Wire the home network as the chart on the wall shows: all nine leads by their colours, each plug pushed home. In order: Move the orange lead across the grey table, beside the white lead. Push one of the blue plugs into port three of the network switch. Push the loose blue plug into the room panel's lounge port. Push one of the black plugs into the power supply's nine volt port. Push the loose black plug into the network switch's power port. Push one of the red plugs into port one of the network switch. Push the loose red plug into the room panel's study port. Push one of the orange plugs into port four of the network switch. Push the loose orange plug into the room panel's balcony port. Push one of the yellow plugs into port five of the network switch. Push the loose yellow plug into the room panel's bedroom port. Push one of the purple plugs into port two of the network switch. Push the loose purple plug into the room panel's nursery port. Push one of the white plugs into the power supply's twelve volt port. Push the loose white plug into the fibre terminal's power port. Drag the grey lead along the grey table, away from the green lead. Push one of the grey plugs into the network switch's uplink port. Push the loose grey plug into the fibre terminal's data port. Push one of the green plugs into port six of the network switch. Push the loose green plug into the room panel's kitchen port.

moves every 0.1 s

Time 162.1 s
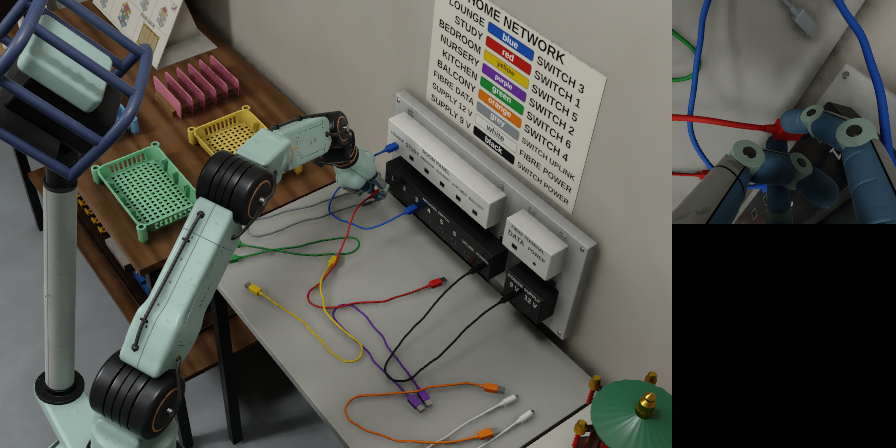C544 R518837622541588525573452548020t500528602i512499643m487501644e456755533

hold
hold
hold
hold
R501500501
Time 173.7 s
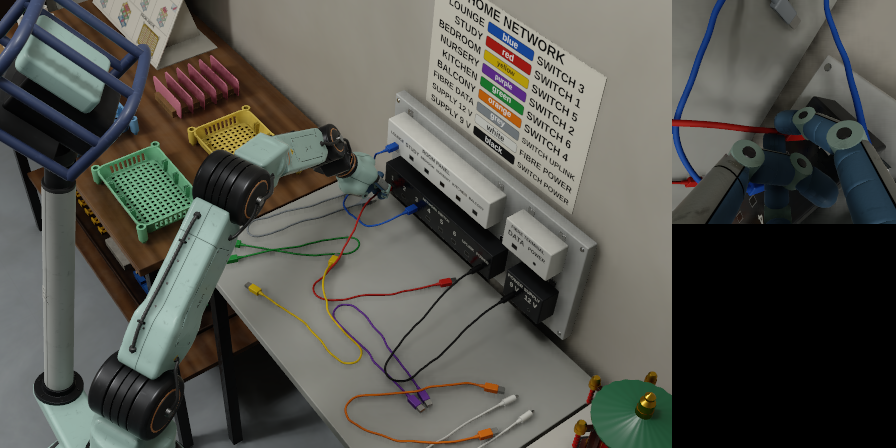C544 R522837623550579535565439546016t500528602i508496644m491496644e456753531

R510499507i487515499m513515498
R510499507i487515499m514514498
R509501506
hold
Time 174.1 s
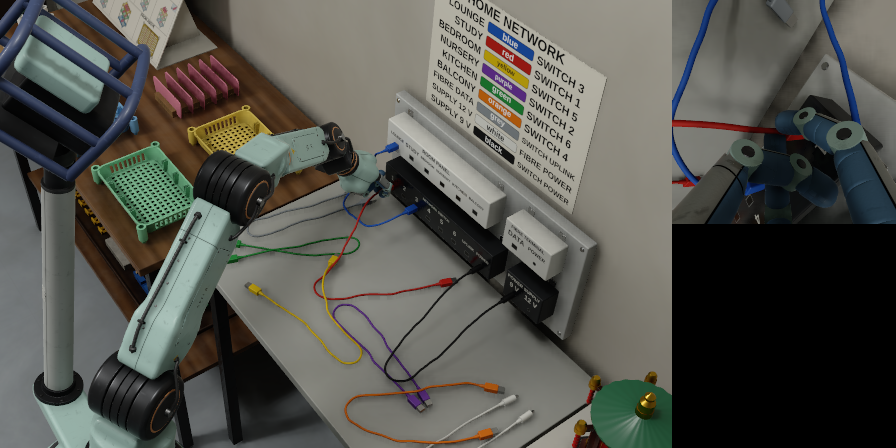C544 R522837624550579535565439546015t500528602i508496644m491496644e456754531

R502502501500500500500
hold
hold
hold
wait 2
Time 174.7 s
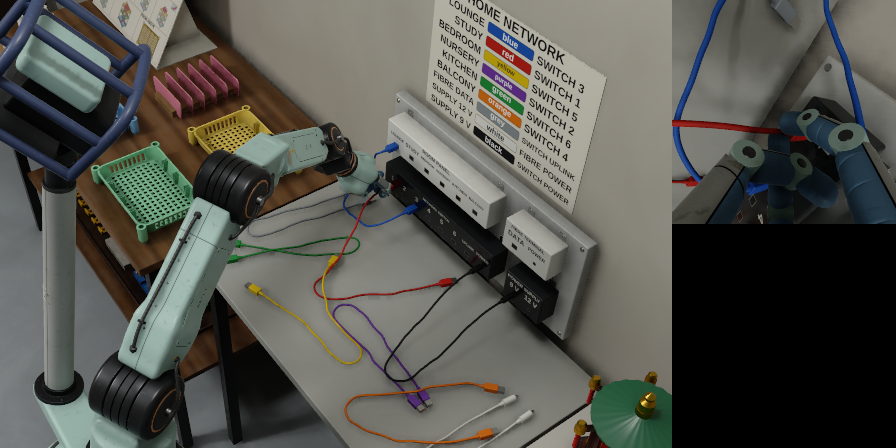C544 R521837623549580535565440546014t500528602i508500645m492500645e456753531

R506501503501500499500i499502500m501502500
Ri511506499m489506499
hold
Ri509509499m491509499
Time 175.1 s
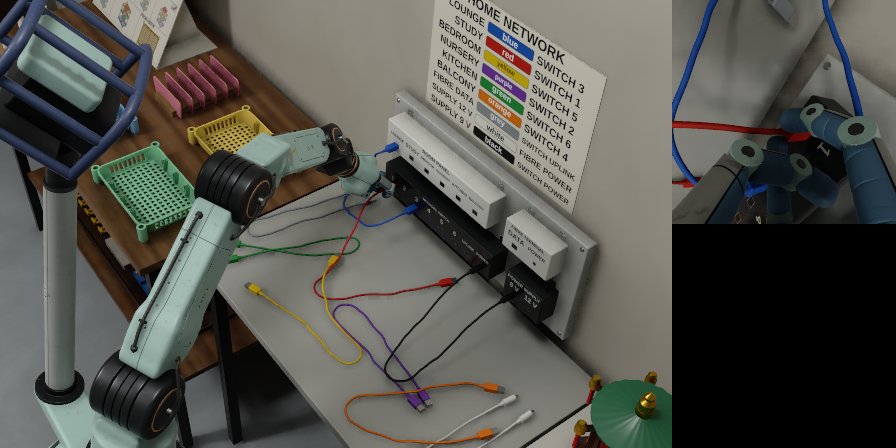C544 R523838624550579535565439546023t500528602i514498641m484503644e456753531

Ri508513500m489509501
Ri511517502m496504501
Ri505508503m499502502
Ri500501504m502501502
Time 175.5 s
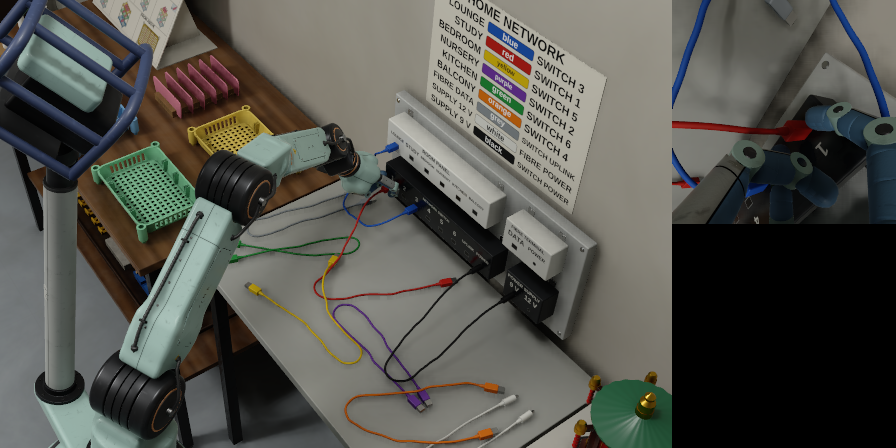C544 R523838624550579535565439545037t500528602i523515645m479509645e456754531

Ri496496502
Ri495496501m502501501
hold
hold
hold
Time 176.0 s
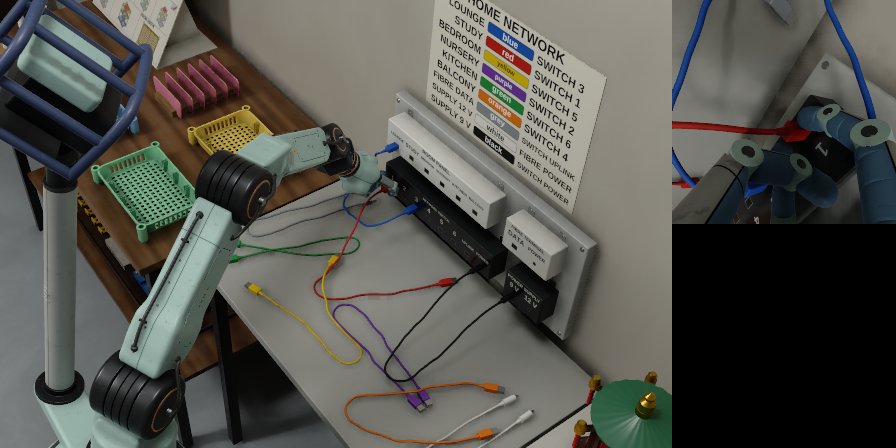C544 R523838624550579535565439545031t500528602i519510647m481510646e456754531

R497491495
R495480489
R495467482
R496460478
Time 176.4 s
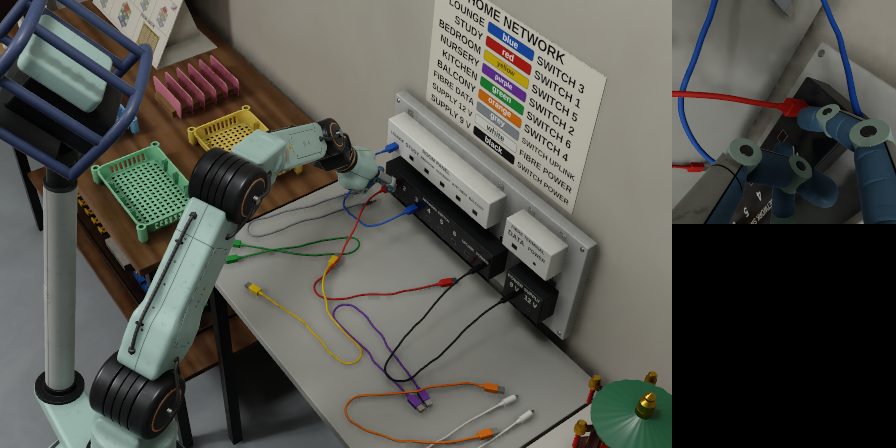C544 R521829620550579536564438545031t500528602i518510647m481510646e454748526

R498454474499501500500
R501450471499503501500
R505451467498506502500
R509459462497507503500
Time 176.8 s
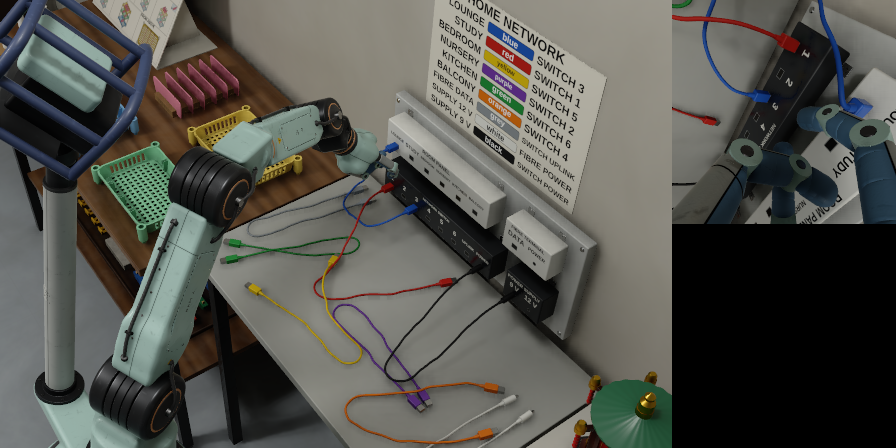C544 R521811609551579534566439544031t500528602i518510647m481510646e449737513

R515481458497509504500
R520506456497511505500
R522529462498510505500
R521543471498509504500
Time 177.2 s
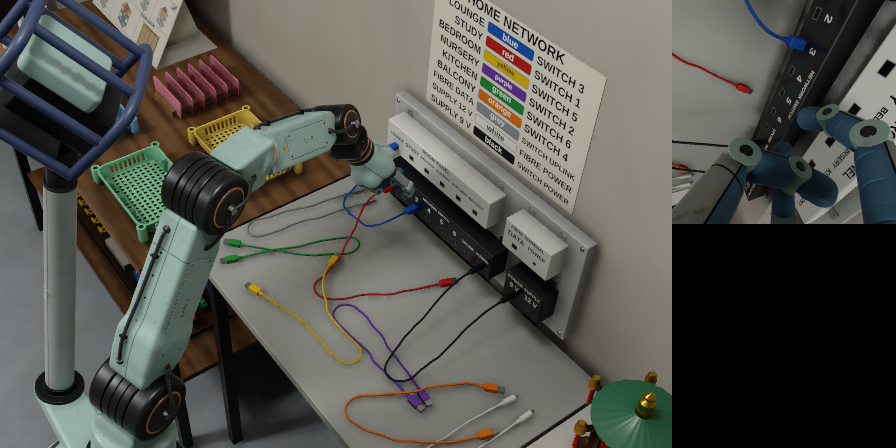C544 R528807590549584524575445536031t500528602i518510647m481510646e449734507

R521551476498508503500
R523553479498507503500
R526550482499507503500
R529548486499507503500
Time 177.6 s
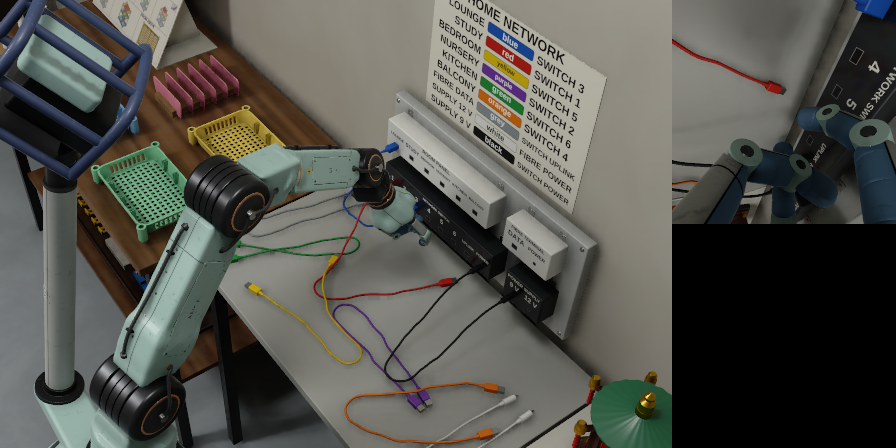C544 R539832579547587515583451527031t500528602i518510647m481510646e458740511

R528542493499504502500
R525538499499502501500
R518528504500501500500
R512518505
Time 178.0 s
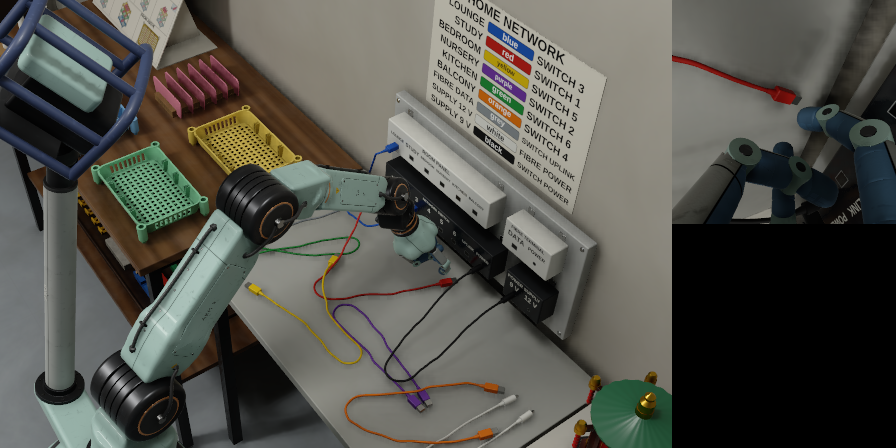C544 R550848577545588512585453524031t500528602i518510647m481510646e468750517

R506509503
hold
hold
hold
hold
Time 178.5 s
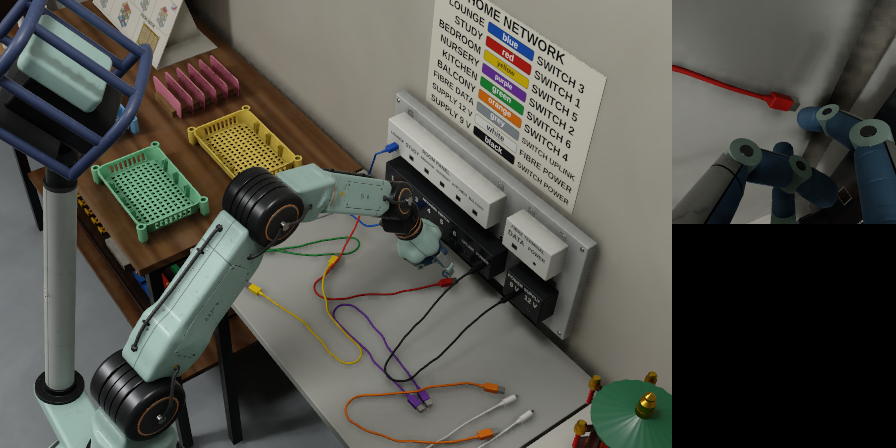C544 R551850578545588513585453524031t500528602i518510647m481510646e469752518

R501507501
R502515501500501500500
R502521500
R502522500500501500500
